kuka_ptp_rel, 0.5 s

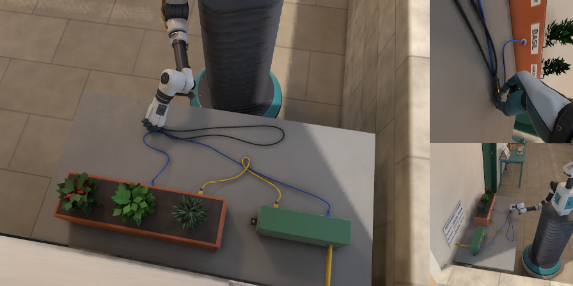R joints -4 13 87 -34 -54 14, 405 -438 814, -11 -62 -78, 99 -17 0, 2, tips 15 35 124, 16 59 125, 6 44 71, -10 40 63, -21 39 57. Torso joints 429. Base. Camera 1011 -227 2075, -36 2 -93, 16 99 -4

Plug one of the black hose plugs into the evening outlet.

PTP_REL {A1 -0.11, A2 0.28, A3 1.04, A4 0.64, A5 -0.79, A6 -0.63}
GRIP(0.3)
SET_thumb({thumb_x -0.4, thumb_y -5.8, thumb_z 2.2})
SET_index({index_x -0.6, index_y 5.5, index_z 2.2})
SET_middle({middle_x 0.1, middle_y 0.2, middle_z -3.7})
SET_ring({ring_x 0.1, ring_y -0.1, ring_z -2.7})
SET_little({little_x -0.6, little_y 0.3, little_z -3.1})
